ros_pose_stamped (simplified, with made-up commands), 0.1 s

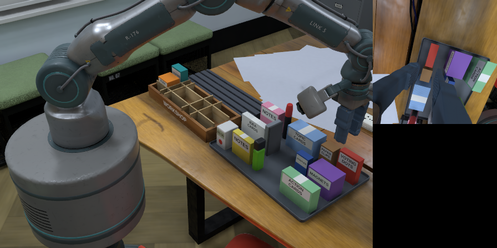R 406 -582 898, 0 1 -100, -94 35 0, 33. Base. Camera -513 -756 1556, 66 48 -58, 57 -82 -3
pose: {position: {x: 0.4060, y: -0.5821, z: 0.8976}, orientation: {x: -0.571, y: 0.821, z: 0.004, w: 0.005}}
gripper: {position: 0.0333}
base: {forward: 0.0000, left: 0.0000, turn_left: 0.000}

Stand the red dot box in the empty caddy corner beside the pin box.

pose: {position: {x: 0.4006, y: -0.6091, z: 0.8776}, orientation: {x: -0.571, y: 0.821, z: 0.000, w: 0.003}}
base: {forward: 0.0001, left: -0.0001, turn_left: 0.000}
